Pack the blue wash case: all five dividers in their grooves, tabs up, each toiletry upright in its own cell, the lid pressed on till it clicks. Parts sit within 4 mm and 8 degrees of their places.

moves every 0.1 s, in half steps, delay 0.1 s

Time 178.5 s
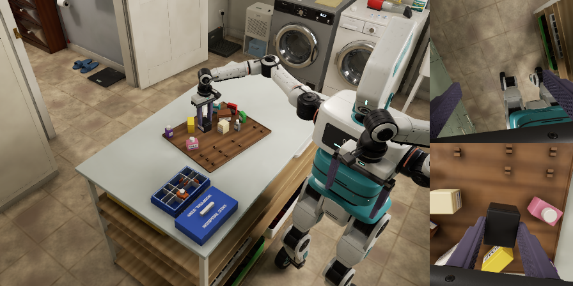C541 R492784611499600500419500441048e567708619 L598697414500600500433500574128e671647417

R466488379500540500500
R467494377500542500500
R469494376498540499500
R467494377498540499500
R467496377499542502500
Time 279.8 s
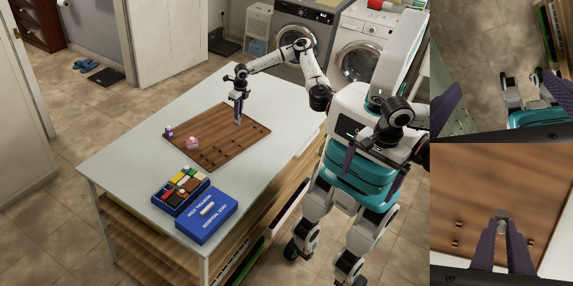C541 R536788633500600500564500577016e606696637 L613697427500600500433500574128e686647430

R500448500
R500474500
hold
R500500500
hold
B502500500
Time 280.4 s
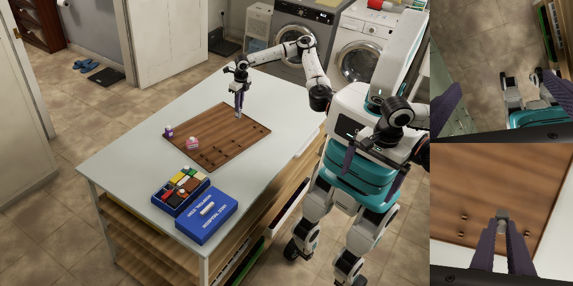C541 R536779633500600500564500577016e609693637 L613697427500600500433500574128e686647430

B509500500
B523500500
B538500500
R496500495501500498500 B549500500
B553500500
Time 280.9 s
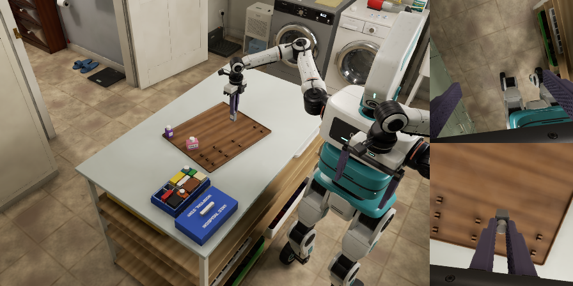C541 R528779625500600500564500577016e602693630 L604697419500600500433500574128e679647424

B551500500
B543500500
B529500500
B513500500
hold
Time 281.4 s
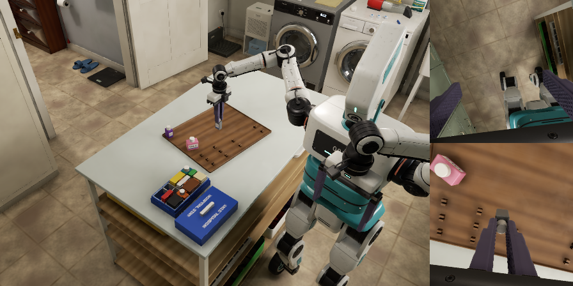C541 R510779609501600501564499577016e583692613 L586698403500600500433500574128e660647407

hold
hold
hold
hold
hold
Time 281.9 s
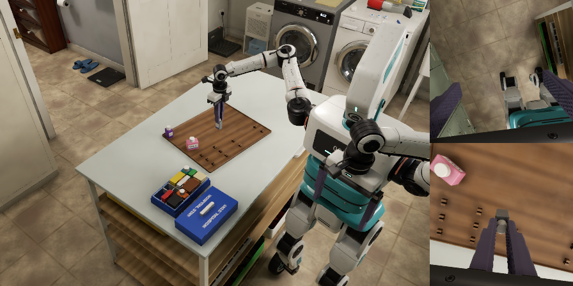C541 R511779610500600500564500577016e583693613 L587697404500600500433500574128e660647407

R491500483500492500500
R481500463500482500500
R468500441500470500500
R459500421500462500500
R453500408500454500500e434518493
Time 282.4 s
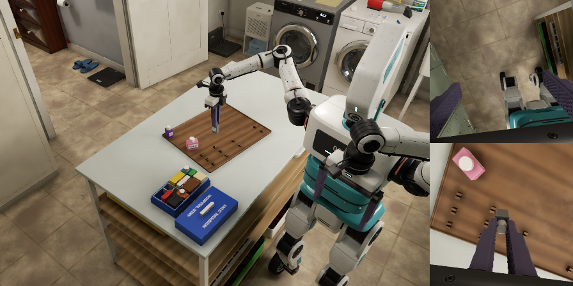C541 R505779600500600500550500587016e578693613 L587697404500600500433500574128e660647407

R448500401500450500500e429524490
R445500397499450502500e423526484
R445500397499450502500e418528476
R446498395497450501500e415534470
R445500397499448502500
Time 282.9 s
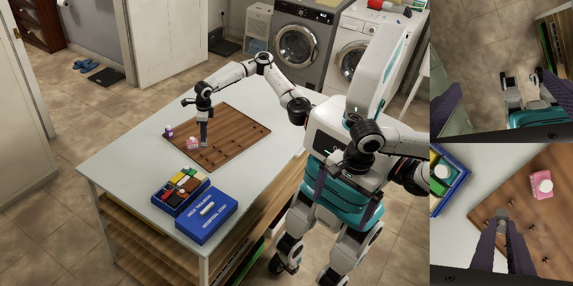C541 R491779572500600500504500600016e558699609 L587697404500600500433500574128e660647407

R445500397499448502500
R445502397500450500500
R445500397499450502500
R445500397499450502500
R445500397499450502500
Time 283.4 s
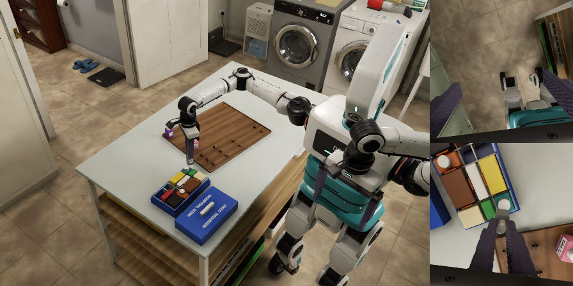C541 R476779543500600500456501590016e534710595 L587697404500600500433500574128e660647407

R447500398499450502500
R452500406501454503500
R458502419501460503500
R471514447499474502500
R485524475499486502500
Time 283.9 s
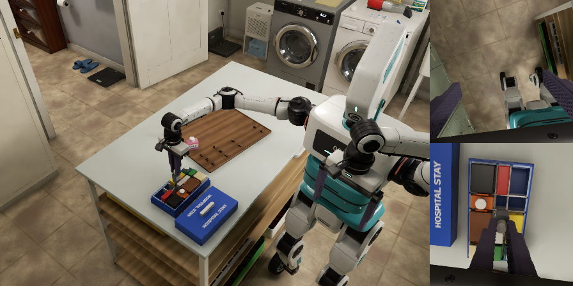C541 R463779517501600500423501563016e517720571 L587697404500600500433500574128e660647407

R495520492
hold
hold
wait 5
R502502501
R500506500
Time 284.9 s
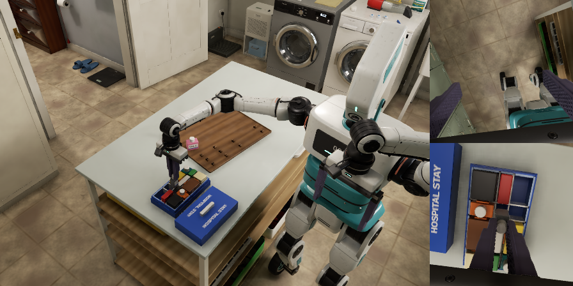C541 R462783516500600499420500560016e516721568 L587697404500600500433500574128e660647407

R500510500501500498500
R500512500
R501512498
R501510498
R500510500
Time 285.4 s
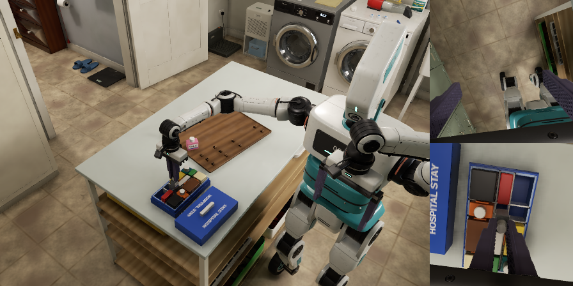C541 R462785516501600500420501561016e516722567 L587697404500600500433500574128e660647407

R500512500
R500512500
R500510500
R498510499
R498510499
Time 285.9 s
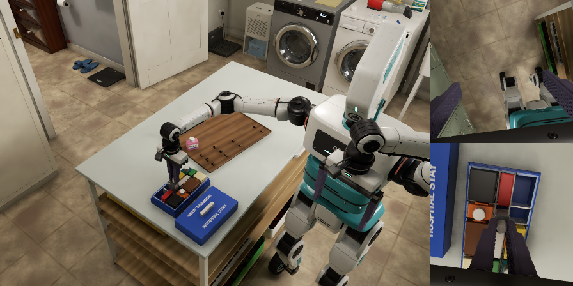C541 R462788516501600500420501560016e516723567 L587697404500600500433500574128e660647407

R500512500
R502512501
R500510500
R500510500
R500512500
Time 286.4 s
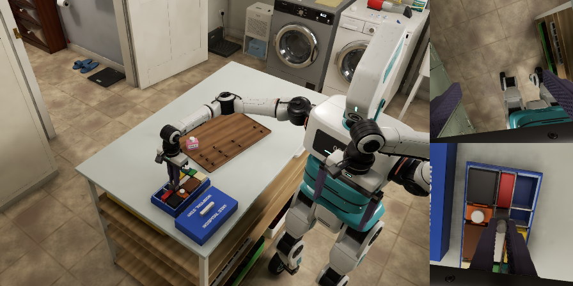C541 R462791516501600500420500560016e516724567 L587697404500600500433500574128e660647407

R500512500
R500510500
R500510500e498496499
R500512500
R500510500
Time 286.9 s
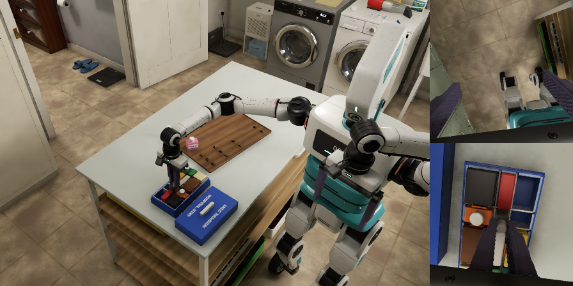C541 R462795516501600500420500560016e516724567 L587697404500600500433500574128e660647407

R502510501
R500510500
R498512499
R500512500
R500510500
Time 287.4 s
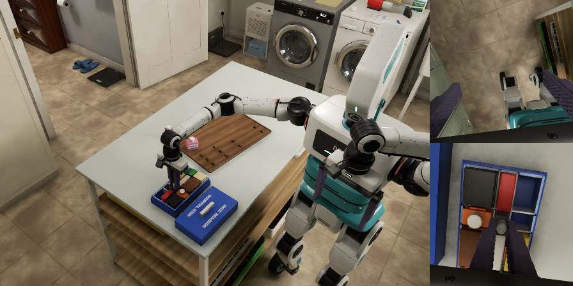C541 R462798516501600500420501561016e516725567 L587697404500600500433500574128e660647407

R500510500
R500512500500500500510
R500508500500500500509
hold
hold
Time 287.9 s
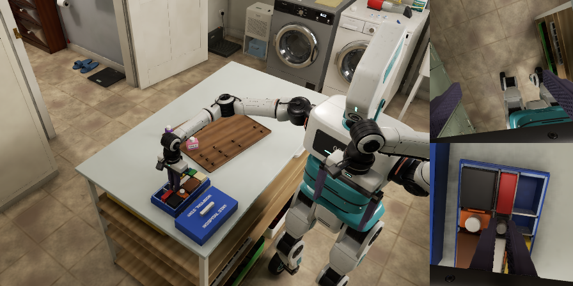C541 R462801516501600500420501560016e516726566 L587697404500600500433500574128e660647407

hold
hold
R501478503
R502458508500498500516
R507448535500488500500
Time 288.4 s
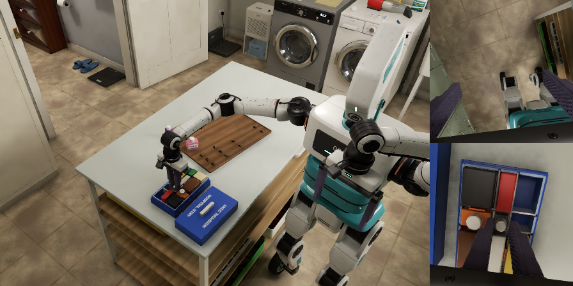C541 R462797516500600500420500560025e516725567 L587697404500600500433500574128e660647407

R513450568500476500500
R519470600500466500500
R523496617500460500500
R523508621500458500500
R524508622501458498500
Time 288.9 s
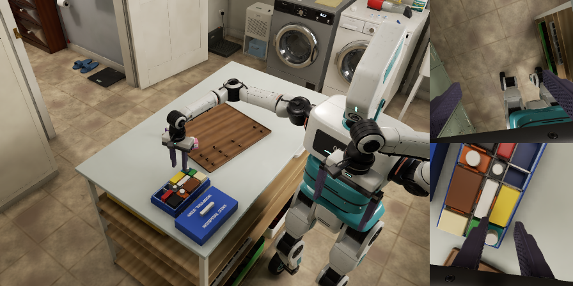C541 R466790540499600500406499535041e525717584 L587697404500600500433500574128e660647407

R524508622501458498500
R523508624500458500500
R523508624500458500500
R523508621501458498500e546470532
R522506614501460498500e540482527
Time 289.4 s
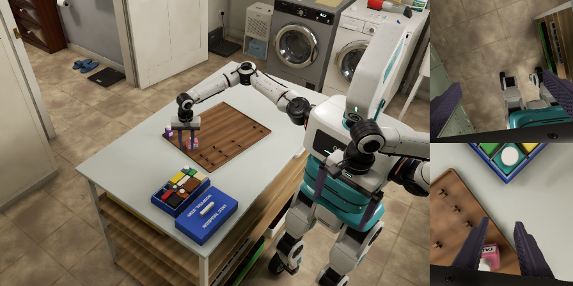C541 R473792574500600500400500496041e540706599 L587697404500600500433500574128e660647407

R520506603500464500500
R515504579500474500500
R510504553503482499500
R503502525503490499500
hold
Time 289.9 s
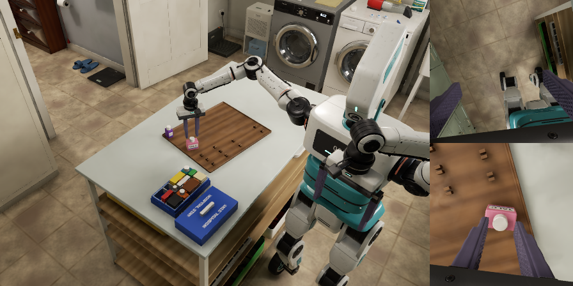C541 R477793596500600500405500470041e548702604 L587697404500600500433500574128e660647407

R500500500500500500500
hold
R500502500
R501514498
R501528498
R500534500
R500532500
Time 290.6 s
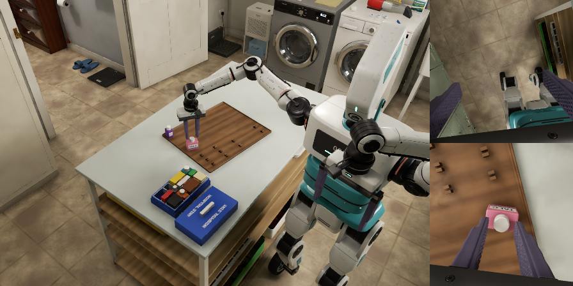C541 R477796596500600500405500470041e547702604 L587697404500600500433500574128e660647407

R502520501
hold
hold
R500498500500502500460
hold
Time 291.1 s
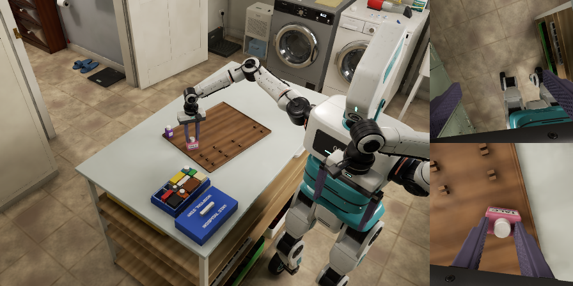C541 R477801596500600500405500470041e546703603 L587697404500600500433500574128e660647407

R500500500500500500500
hold
hold
hold
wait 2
R498482499
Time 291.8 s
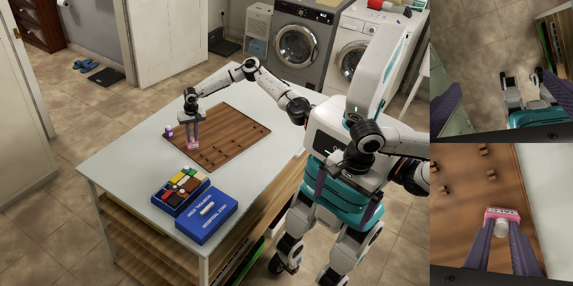C541 R477801596500600500405500470025e546703603 L587697404500600500433500574128e660647407

R498458496
R495434485500496500500
R490418470500494500500
R480422444500488500500
R471440417500482500500
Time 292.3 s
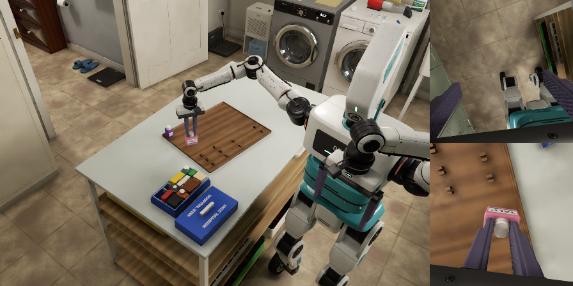C541 R476787593500600500405500468025e548701604 L587697404500600500433500574128e660647407

R463466398500480500500
R460486392498478499500
R461496390498478499500
R460498387500478500500
R460496387502478501500
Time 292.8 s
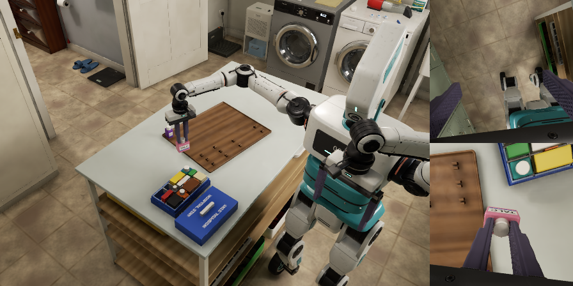C541 R466778566501600500413500450025e535709596 L587697404500600500433500574128e660647407

R460496387499476502500
R459498389499476502500e444532419
R459498389499478502500e448522412
R459496389499478502500e451516403
R462498393501478503500e458510400
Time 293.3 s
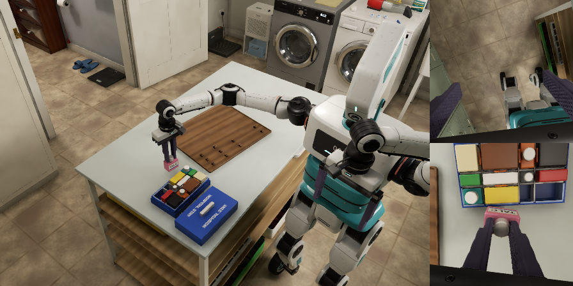C541 R456778535501600500426500432025e519719574 L587697404500600500433500574128e660647407

R466508402501480503500e467506403
R471520420499484502500e478504417
R482532452499490502500
R491536483
R498524499
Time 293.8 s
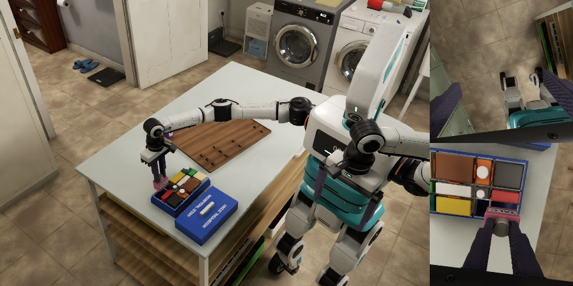C541 R448781511500600500439500421025e511721550 L587697404500600500433500574128e660647407

R500506500500500500500
hold
hold
R499500502
R502504501
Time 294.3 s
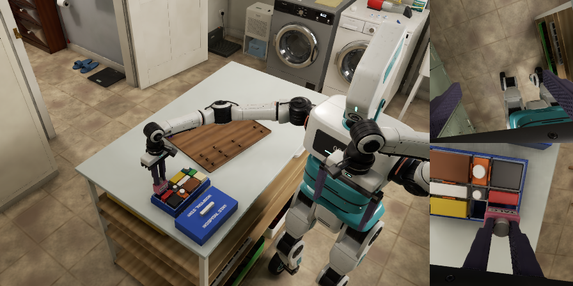C541 R447784511500600500439500421025e511723549 L587697404500600500433500574128e660647407

R503508499
R500512500500498500500
R500512500
R500512500
R500510500
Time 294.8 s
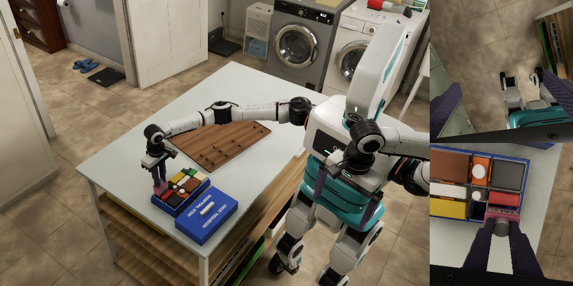C541 R447787511500600500439500420025e511724550 L587697404500600500433500574128e660647407

R500510500
R500510500
R500510500
R500510500
R500512500
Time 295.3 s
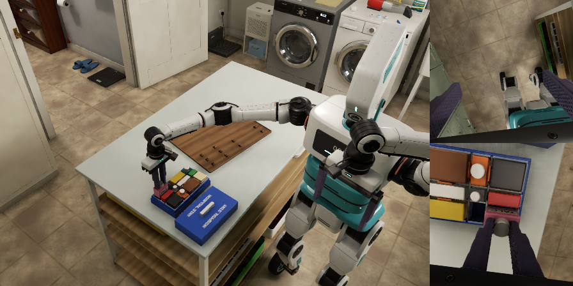C541 R447790511500600500439500420025e512725549 L587697404500600500433500574128e660647407

R500512500
R500510500
R500510500
R500510500
R500510500
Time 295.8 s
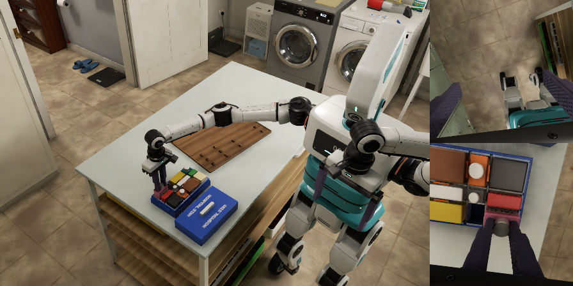C541 R447793511500600500439500420025e512726549 L587697404500600500433500574128e660647407

R501512498
R501512498
R500510500
R500510500
R500510500
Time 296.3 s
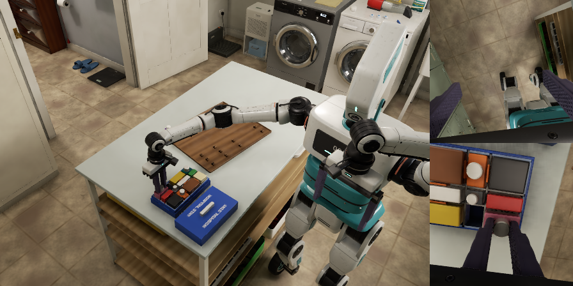C541 R447796511500600500439500420025e512727549 L587697404500600500433500574128e660647407

R500510500
R500510500
R500512500
R500512500
R500510500500500500510
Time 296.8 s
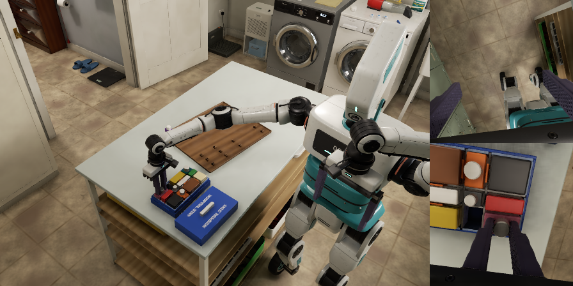C541 R447800511500600500439500420025e512728548 L587697404500600500433500574128e660647407

R500508500500500500508
hold
hold
hold
hold
R502478501
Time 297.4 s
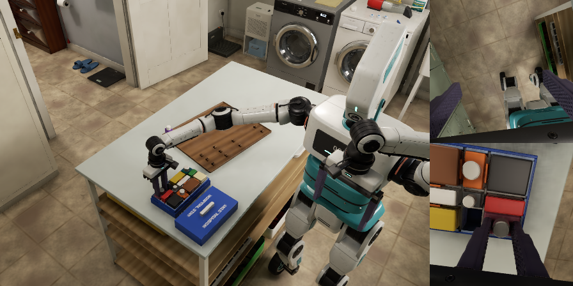C541 R447801511500600500440500420033e512729548 L587697404500600500433500574128e660647407

R500456507500502500504
R499444532501504503500
R500444563504504505500
R497466594506506506500
R499492614506508506500
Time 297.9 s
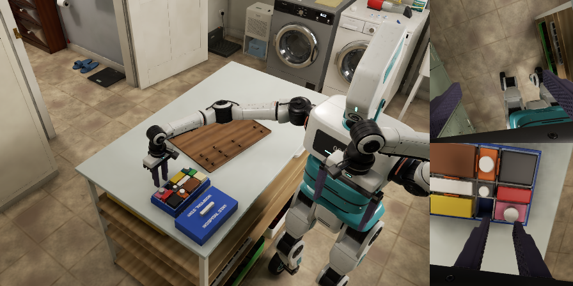C541 R447790518498600502438500422037e513725556 L587697404500600500433500574128e660647407

R498506623506508506500
R499506626508508507500
R499506626506508509500
R498506623506508509500
R497504625508508507500
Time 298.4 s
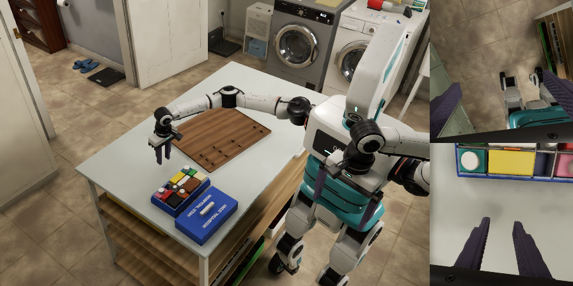C541 R447790551491599508432500427037e521721578 L587697404500600500433500574128e660647407

R499504626509508505500
R499506626509508508500
R499506626509510508500
R498504623508510507500
R498504623508508507500
